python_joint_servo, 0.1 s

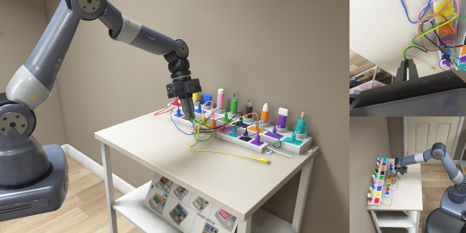R joints -15 44 70 -24 68 99, 590 52 105, 10 -37 -92, 96 26 0, 9. Torso joints 435. Base. Camera 244 -826 481, 29 88 -37, 95 -32 0
arm.servo_j([-0.258, 0.761, 1.224, -0.427, 1.190, 1.728])
arm.gripper.move(0.009)
torso.move(0.435)
base.move(0.000, 0.000, 0.000)

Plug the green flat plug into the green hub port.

arm.servo_j([-0.224, 0.750, 1.185, -0.255, 1.230, 1.702])
arm.gripper.move(0.000)
